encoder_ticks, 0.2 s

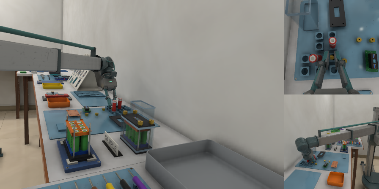R joints 48 87 269 269 -28 -111 -51, 580 -742 841, -59 1 -81, 2 100 0, 15. Torso joints 586. Base. Camera -307 -379 1086, 84 -50 -19, -50 -86 9
2597,3039,269,269,1734,786,1462,15,586,0,0,2048

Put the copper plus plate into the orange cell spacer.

2597,3035,269,269,1732,791,1460,15,586,0,0,2048
